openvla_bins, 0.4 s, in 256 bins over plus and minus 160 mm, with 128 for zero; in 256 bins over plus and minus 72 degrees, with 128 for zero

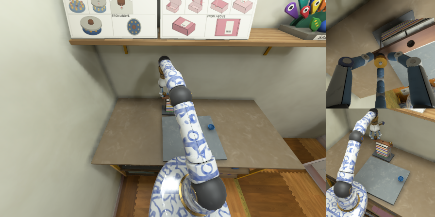R 9 -118 854, 0 65 76, 53 64 -56, 36, tips 0 -26 147, 23 13 147, -23 13 147. Base. Camera 776, 0 -66 -75

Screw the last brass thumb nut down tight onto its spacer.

128 128 129 128 77 70 66 128 128 128 128 128 128 128 128 128 128 128 128
